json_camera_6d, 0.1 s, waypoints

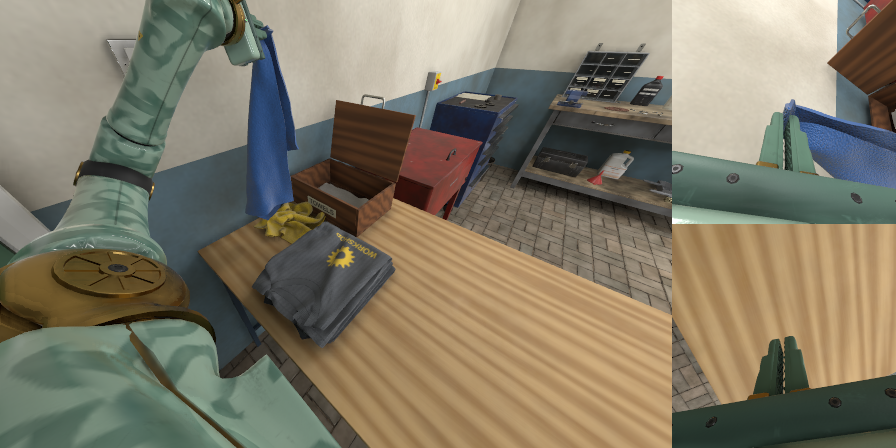R 403 338 235, 13 58 80, 67 -65 36, 4. L -154 -382 442, 13 -56 82, 26 82 51, 4. Base. Head 42 40. Camera 1390, 0 -77 -64
{"right": {"position": [0.403, 0.338, 0.235], "rotation": [-0.733, -0.490, 0.473, 0.668, -0.649, 0.363], "gripper": 0.004}, "left": {"position": [-0.154, -0.382, 0.442], "rotation": [0.958, -0.144, -0.247, 0.256, 0.819, 0.513], "gripper": 0.004}, "base": [0.000, 0.000, 0.000], "head": [0.734, 0.698]}

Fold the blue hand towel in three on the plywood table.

{"right": {"position": [0.403, 0.325, 0.244], "rotation": [-0.724, -0.521, 0.453, 0.682, -0.641, 0.352], "gripper": 0.008}, "left": {"position": [-0.114, -0.382, 0.442], "rotation": [0.955, -0.132, -0.264, 0.254, 0.821, 0.511], "gripper": 0.003}, "base": [0.000, 0.000, 0.000], "head": [0.731, 0.698]}
